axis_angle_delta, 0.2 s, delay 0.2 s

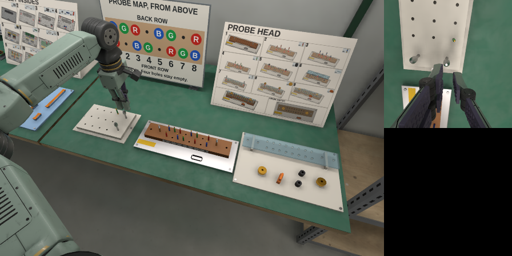R 728 266 95, 0 -1 -100, 100 9 -1, 15. Base. Camera 280 -122 621, 60 20 -77, 30 -95 -1

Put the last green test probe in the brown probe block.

position: 0.4 5.8 -1.6; rotation: 0.96 -0.24 0.14 0.4
base: 0.0 0.0 0.0
